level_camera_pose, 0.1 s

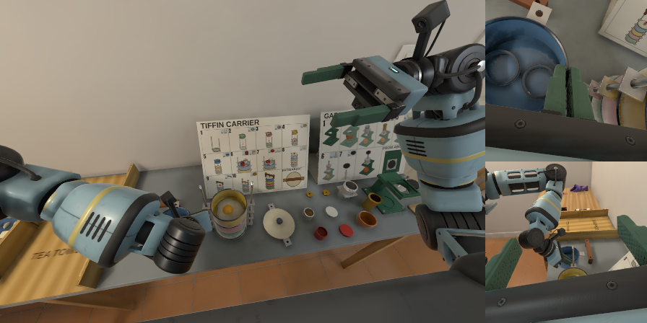R 135 114 271, -98 12 -14, -16 -17 97, 110. L -157 470 227, -22 77 60, 94 -1 35, 4. Base. Head -7 45. Camera 569, 0 71 71, 100 0 0
R534529318402512486484483597110 L461618307478577560594499535004 B500500500 E500500

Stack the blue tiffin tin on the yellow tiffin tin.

L461617307477577560594500535000
